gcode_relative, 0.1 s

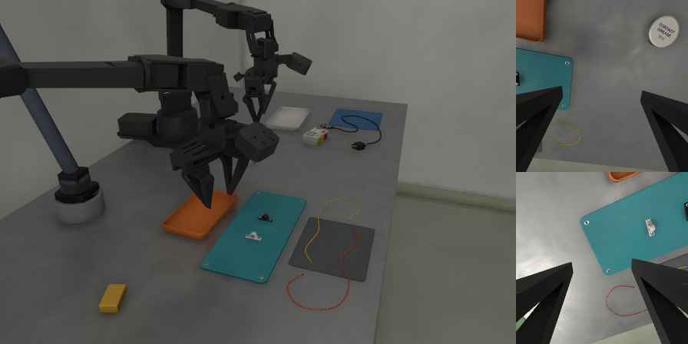R 357 -129 1000, 4 3 -100, 50 87 5, 50. L 370 208 1029, 2 2 -100, 6 100 2, 66. Camera 520 -700 1343, -15 88 -45, 99 17 0

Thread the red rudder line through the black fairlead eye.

T1 G91 G1 X5.9 Y-1.3 Z-3.9 A0.0 B0.3 C-3.9 S46.6
